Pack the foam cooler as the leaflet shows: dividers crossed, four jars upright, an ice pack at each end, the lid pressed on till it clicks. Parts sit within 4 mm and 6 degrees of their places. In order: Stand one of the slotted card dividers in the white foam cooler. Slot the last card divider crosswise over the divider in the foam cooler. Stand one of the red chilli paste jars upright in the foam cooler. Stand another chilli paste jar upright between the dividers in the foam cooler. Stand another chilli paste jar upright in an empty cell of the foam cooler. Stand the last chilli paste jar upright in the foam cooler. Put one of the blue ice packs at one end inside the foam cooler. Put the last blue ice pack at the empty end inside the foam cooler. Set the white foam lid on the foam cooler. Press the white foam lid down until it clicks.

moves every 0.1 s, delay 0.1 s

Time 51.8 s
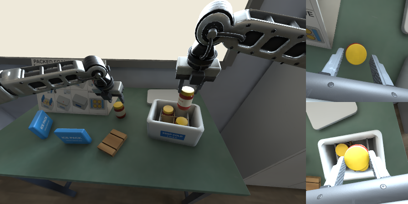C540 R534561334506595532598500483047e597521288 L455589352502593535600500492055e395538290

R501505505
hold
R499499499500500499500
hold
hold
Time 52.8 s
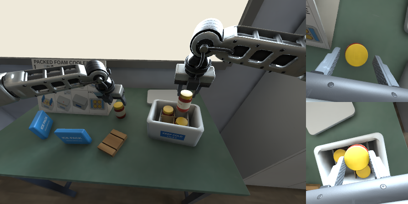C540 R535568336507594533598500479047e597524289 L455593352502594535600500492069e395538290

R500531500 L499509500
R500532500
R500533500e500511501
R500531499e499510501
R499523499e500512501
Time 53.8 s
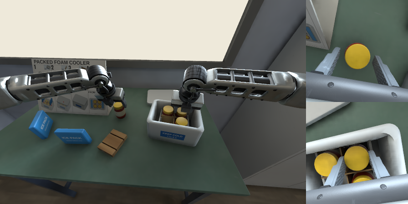C540 R535592336507594533598500479047e598536290 L455596352502594535600500492069e395540290

R500501500500500500507 L501499500500500500460
L500500500500500500460
R500500500 L500500500500500500490
R500498500 L500498500500500500490
R500488500 L501487499500500500490
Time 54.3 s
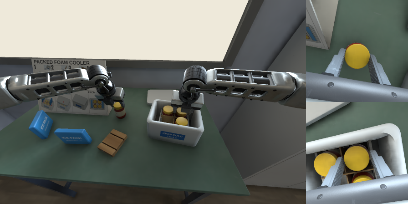C540 R535592336507594533598500479054e598536290 L455596352502594535600500492048e395540290

R502477499 L504472498500501499500
R511471497 L513461494500502500500
R523472495 L523456490500502500500
R536482493 L532458486500502500500
R543493491 L537463483500503500500
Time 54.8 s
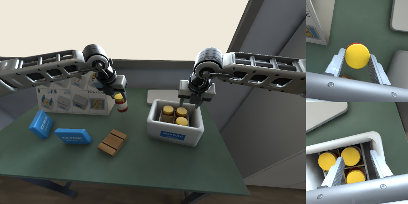C540 R542579334507594533598500479054e602531287 L462578348504594535599500490048e397534292

R544500491 L540469481500503500500e524481515
R541503492 L542473480500502500500e528479515
R533503494 L544477480500502500500
R523502495 L547481479500503500500
R511501498 L548487478500503500500
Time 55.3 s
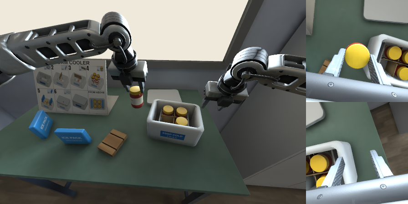C540 R563579330507594533598500479054e617532271 L486562338505594535599500485048e412524301

R503501499 L548491478
R500500500 L548497479501502499500
L546503479501503499500
L535509483
L523511489500502500500
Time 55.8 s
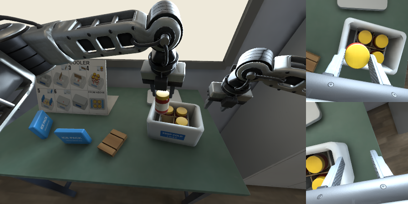C540 R565579330507594533598500479054e619533269 L512561326507593535598500480048e434519307

L511507495
hold
hold
hold
L500506500499500500500
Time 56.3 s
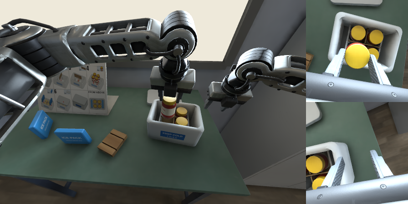C540 R565579330507594533598500479054e619533269 L516563324507593535598500479048e440520308

L500514500498500500500
L500522500
L500528500
L500531499
L500532499
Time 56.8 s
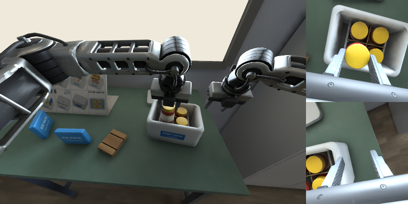C540 R565579330507594533598500479054e619533269 L516575324507594533598500479048e440525309

L500532500
L500530500
L500523499
L500515499
L500507500
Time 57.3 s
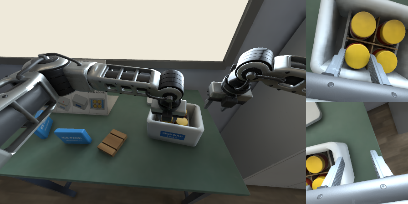C540 R565579330507594533598500479054e619533269 L516590324507594533598500479048e440534310

L500501500
hold
hold
L500501500500500501510
L500501500500500501507
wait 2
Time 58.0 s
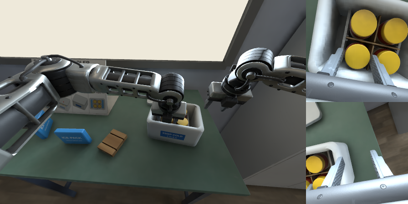C540 R565579330507594533598500479054e619533269 L516591324507594534598501479055e441534310

L500492500e498493500
L500478500e498485499
L489472501500498500500
L469476501500495500500
L453483501500494500500
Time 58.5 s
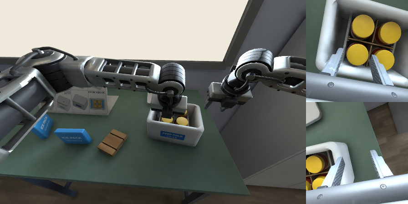C540 R565579330507594533598500479054e619533269 L514584324506594534598501480055e439530310

L447491501500493500500
L446495502500493500500
L446497502500493500500
L446498502500493500500
L446498502500493501500e455499472
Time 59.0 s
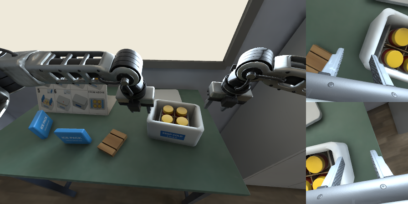C540 R565579330507594533598500479054e619533269 L486578325503594535600500493055e412528302

L446499501500493501500
L446500501500493500500
L446500502500493500500
L446500502500493501500
L446501501500493501500
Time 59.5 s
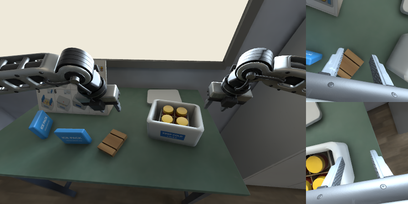C540 R565579330507594533598500479054e619533269 L456578325498594535600500506055e389531283

L446501501500493500500
L446501502500493500500
L446501502500493501500
L446502502500493501500
L446503501500493500500
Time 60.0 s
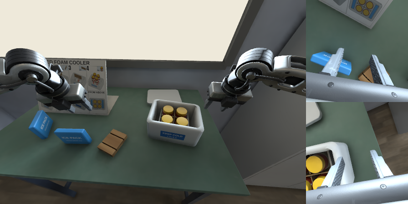C540 R565579330507594533598500479054e619533269 L426578326493594534598500519055e375535260

L446503501500493500500
L446503502501493500500
L446504502501493501500
L446505501500493501500
L447508501500493500500
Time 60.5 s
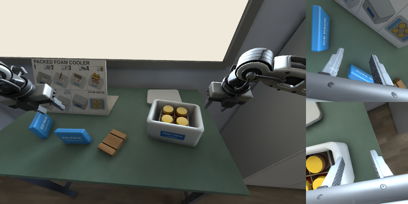C540 R565579330507594533598500479054e619533269 L395580327489593534595500532055e372537243

L449510501500493500500
Re500500501 L456512501500494501500e500504493
L469514501501495501500
L483511501
L494505500500499500500
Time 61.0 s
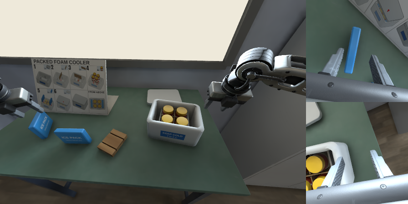C540 R565579330507594533598500479054e619532269 L370586327485593532590500543055e372538238

hold
L501500500
hold
hold
L500508500500500500492
L501516500
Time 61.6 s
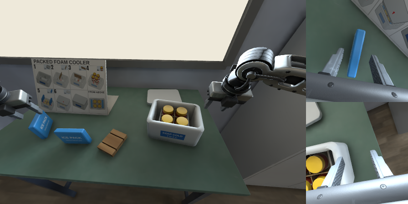C540 R565579330507594533598500479054e619532269 L369587327484593532590500544055e372538238

L500517500
L500513500
L500507500
hold
hold
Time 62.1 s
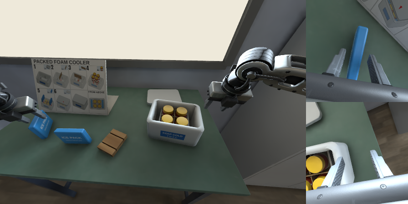C540 R565579330507594533598500479054e619532269 L369594327484593532590500544047e372538238

L500500500500500500460
L500500500500500500460
L500500500500500500465
hold
L500498500
L502487500500501500500
L507474501500503500500
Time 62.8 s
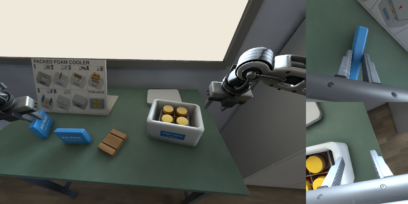C540 R565579330507594533598500479054e619532269 L369594327484593532590500544022e372538238

L519466501500504500500
L531463502500506500500
L538465502500507500500
L542469502500507500500
L545473503500507500500
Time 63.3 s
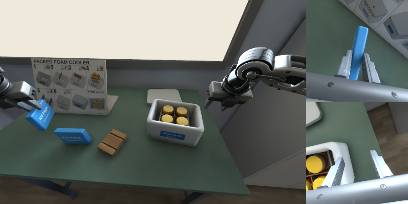C540 R565579330507594533598500479054e619532269 L381577328487593533593500536022e372537240

L547475503501506500500
L548478502500506500500
L549480502500507500500e507491527
L549482503500507500500e508487528
L550484503500507500500
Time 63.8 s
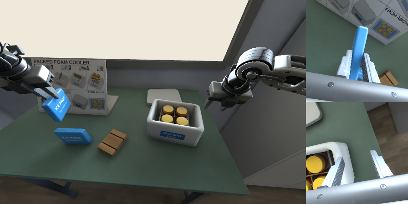C540 R565579330507594533598500479054e619532269 L407564329491593535597500524022e374535253

L551485503500507499500
L551487502500507499500
L552489502500507500500
L552491502500507500500
L552493503500507500500
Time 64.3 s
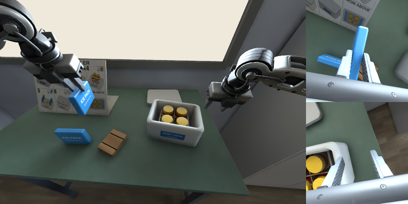C540 R565579330507594533598500479054e619532269 L436557331496593535599500510022e382527272

L552495503500507500500e527485532
L553497502500506499500
L553497502501506499500
L552500502501507500500
L552502502500507500500
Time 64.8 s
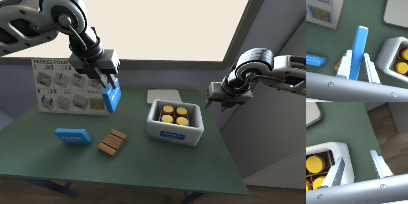C540 R565579330507594533598500479054e619532269 L465554332501593536600500498022e398520291

L552504502500507500500
L552507503500507499500
L550510502500507499500e540497517
L547512502500506500500
L537511502501505500500
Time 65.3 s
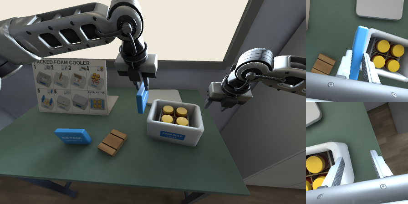C540 R565579330507594533598500479054e619532269 L494558333506594535599500485022e421518303

L524511501501504500500
L511506500
hold
hold
hold
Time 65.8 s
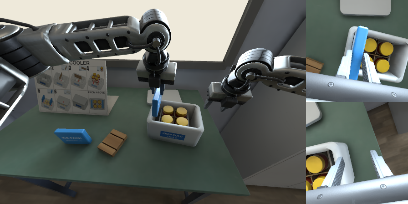C540 R565580330507594533598500479054e619533269 L506562334507593535598500479022e431519307

hold
L500506500499500499500
L500514500
L499523500
L500530500
L500533500
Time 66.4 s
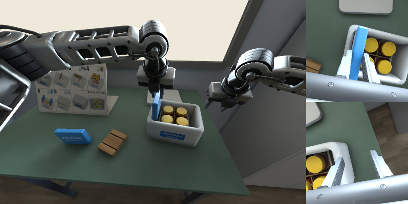C540 R565580330507594533598500479054e619533269 L506569334508594534598499479022e430523307

L500532500
L500525500
L500516499
L500508499
hold
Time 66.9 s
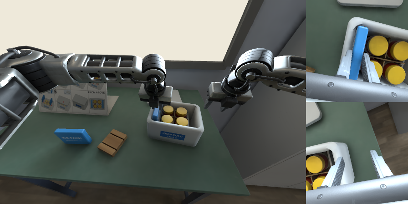C540 R565580330507594533598500479054e619533269 L506584334508594534598499479022e430530308

hold
hold
L500499500500500500524
hold
hold
hold
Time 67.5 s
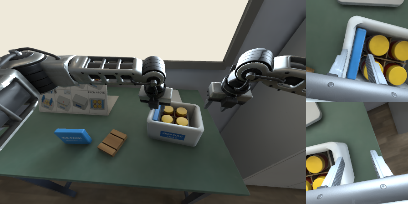C540 R565580330507594533598500479054e619533269 L506584334508594534598499479046e430531308

R505500503500499500500 L497496500500498500500
R512500508501497500500 L494488499500495500500
R521500514501494500500 L486485497500491500500
R528500519501492500500 L476488495499486500500
R531500521501491500500 L470492493499483500500
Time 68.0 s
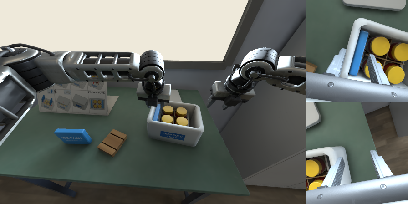C540 R570580333505594534599500484054e620533266 L502580333505594535599499487046e428529308

R531500521501491500500 L468495492500482500500e478493492
R526500517501493500500e503498494 L467497492500482500500
R519500513501495499500e501498498 L467498493499483500500
R511499508501497499500 L467499493499483500500
R504500503 L467500492499482500500
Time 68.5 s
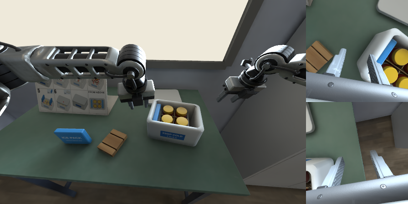C540 R585579343500593535600500498054e623534263 L485577329495594534598498520046e416526303

L467500492499482500500
R500500500500500500500 L467500492499482500500
R500500500 L467500492499483500500
L468501492500483500500
L468501492500482500500
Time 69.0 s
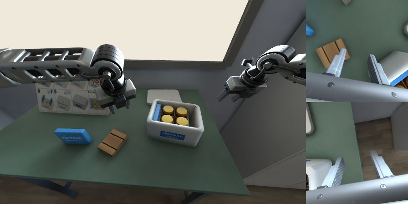C540 R586580344500593536600500500054e623534263 L466577325484594529585498552046e404527296

L467502492499482500500
L467502492499483500500
L468502491499483501500
L468503491499482500500
L468504491499482500500e483500480
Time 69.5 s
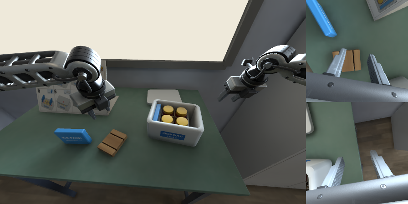C540 R586579344500593536600500500054e623534263 L448578320476595522563499578046e393529287

L468504492500482500500e483501479
L469504492500482500500
L468505491499483500500
L468507491499483500500
L470509492500482500500
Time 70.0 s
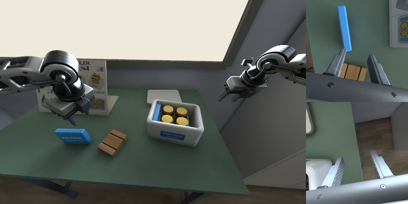C540 R586580344500593536600500500054e623534263 L430580315471595511533499594046e383531275

L472511492500483500500
L478512494499485500500
L486513496499489500500
L493510498500493501500
hold
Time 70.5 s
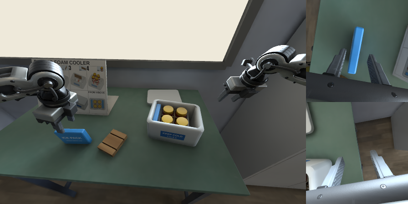C540 R586580344500593536600500500054e623534263 L417587311469595501504500600046e378535266

hold
hold
L501508500
L500515500
L500517500
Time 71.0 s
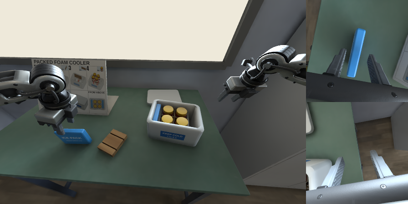C540 R586580344500593536600500500054e623534263 L417589311468595501501500600046e378535266

L500514500
L500508500
hold
hold
L500500500500500500460
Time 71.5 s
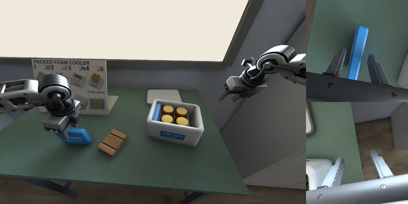C540 R586580344500593536600500500054e623534263 L416595311468595500502500600046e378537266

L500500500500500500460
L500500500500500500460
hold
L501498500
L502488500500502500500
L506476501500506500500
